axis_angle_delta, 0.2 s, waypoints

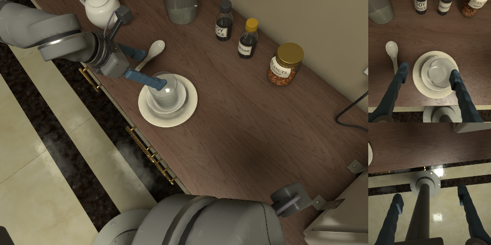R 390 -144 289, 0 0 -100, 0 -100 0, 124. L 555 251 143, 51 -10 -85, -18 -98 1, 95. Camera 405 -124 705, 19 33 -92, 74 -67 -9

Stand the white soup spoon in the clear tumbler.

right position: 0.0 0.0 0.0
left position: 0.6 6.5 -1.7; rotation: 0.02 0.27 0.96 13.8; gripper: 6.6
